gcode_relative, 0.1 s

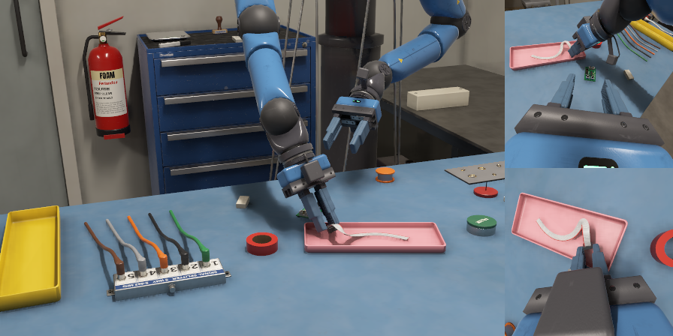R 513 303 26, 13 56 -82, 88 -45 -17, 17. L 325 226 120, 87 9 -48, 10 -99 0, 51. Camera 1435 853 525, -74 -58 -34, -61 79 -3

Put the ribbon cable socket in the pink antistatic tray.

T1 G91 G1 X0.0 Y0.0 Z0.0 A0.0 B0.0 C0.0 S31.8
